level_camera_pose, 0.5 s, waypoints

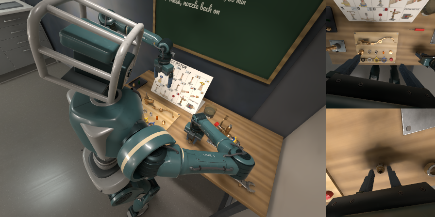R 229 814 500, 0 100 1, 79 0 -61, 36. L 33 549 734, -1 100 0, 65 0 -76, 110. Base. Camera 850, 5 73 68, 100 -7 0
R557703375500600501579500439036 L508637434499600500565500424110 B500500500

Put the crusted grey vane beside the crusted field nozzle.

R567669375500600501565500424026
